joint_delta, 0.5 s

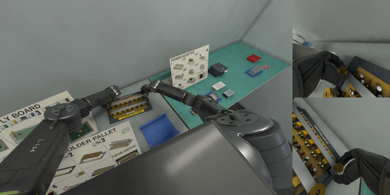R joints 31 37 -50 81 34 -45 23, 568 -214 845, 0 0 -100, 97 25 0, 34, tips 13 16 104, 20 62 105, 5 62 105, -8 33 55, -18 33 50. L joints 67 0 -111 45 55 -81 129, 582 91 845, 0 0 -100, -39 -92 0, 17, tips 12 -25 104, 20 -54 105, 5 -57 105, -9 -36 47, -18 -35 43. Torso joints 840. Base. Camera 120 -29 1499, 52 -23 -83, -40 -92 0

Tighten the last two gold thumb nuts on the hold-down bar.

R504493499493499499499472t500512499i500491500m500492500r500500500l500500499 L500499500499500500500485t504473488i498515494m500516493r500500499l500500500
